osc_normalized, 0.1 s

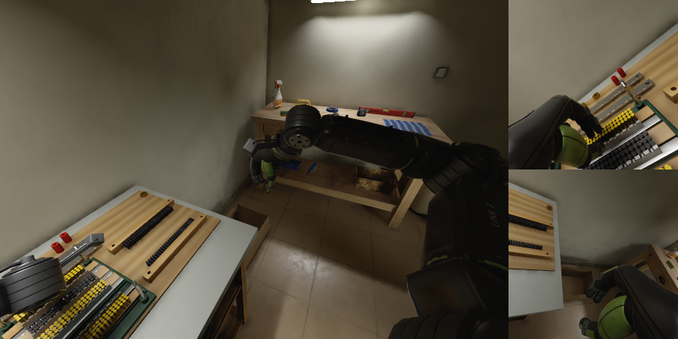R 467 -285 262, -1 0 -100, 100 0 -1, 30, tips 15 24 124, 24 69 125, 6 69 125, -10 40 66, -21 39 59. L 548 257 100, 18 15 -97, -79 -57 -24, 10, tips 15 -34 125, 23 -59 125, 6 -59 125, -10 -40 66, -21 -39 60. Base. Camera 101 -45 590, 73 -42 -54, -50 -87 0

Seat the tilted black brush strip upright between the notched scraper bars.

[0.000, 0.000, 0.000, 0.000, 0.000, 0.000, 0.37, 0.000, 0.000, 0.000, 0.000, 0.000, 0.000, 0.000, 0.000, 0.000, 0.000, 0.000, 0.000, 0.000, 0.000, 0.000, 0.000, 0.000, 0.000, 0.000, 0.000, 0.000, 0.58, 0.131, -0.088, -0.050, 0.010, -0.163, -0.024, 0.000, -0.144, 0.010, -0.006, -0.028, 0.109, -0.001, 0.000, 0.043, 0.000, 0.000, 0.000]
